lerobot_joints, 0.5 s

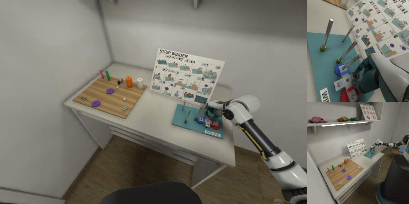R joints 4 52 114 50 -68 7, 464 -393 50, 0 0 -100, 98 22 0, 9, tips 15 30 124, 16 64 126, 7 44 69, -9 40 61, -21 39 55. Torso joints 317. Base. Head -8 43. Camera 100 -17 598, 68 -10 -72, -14 -99 0
{"j1.pos": 3.6, "j2.pos": 51.9, "j3.pos": 113.7, "j4.pos": 50.1, "j5.pos": -68.1, "j6.pos": 6.9, "grip.pos": 10, "thumb_x.pos": 14.7, "thumb_y.pos": 29.8, "thumb_z.pos": 123.9, "index_x.pos": 15.6, "index_y.pos": 64.4, "index_z.pos": 125.7, "middle_x.pos": 6.8, "middle_y.pos": 43.7, "middle_z.pos": 68.8, "ring_x.pos": -9.4, "ring_y.pos": 40.1, "ring_z.pos": 60.8, "little_x.pos": -20.9, "little_y.pos": 39.3, "little_z.pos": 55.2, "t1.pos": 317.3, "forward.pos": 0.0, "left.pos": 0.0, "turn_left.pos": 0.0, "pan.pos": -8.1, "tilt.pos": 43.1}

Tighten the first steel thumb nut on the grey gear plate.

{"j1.pos": 14.3, "j2.pos": 21.1, "j3.pos": 111.4, "j4.pos": -5.1, "j5.pos": -96.1, "j6.pos": 44.1, "grip.pos": 0, "thumb_x.pos": 16.5, "thumb_y.pos": 45.6, "thumb_z.pos": 118.9, "index_x.pos": 18.2, "index_y.pos": 45.5, "index_z.pos": 119.7, "middle_x.pos": 6.8, "middle_y.pos": 43.7, "middle_z.pos": 65.3, "ring_x.pos": -9.5, "ring_y.pos": 41.1, "ring_z.pos": 57.4, "little_x.pos": -20.9, "little_y.pos": 39.8, "little_z.pos": 52.9, "t1.pos": 317.3, "forward.pos": -0.2, "left.pos": -0.1, "turn_left.pos": 0.0, "pan.pos": -8.1, "tilt.pos": 43.1}
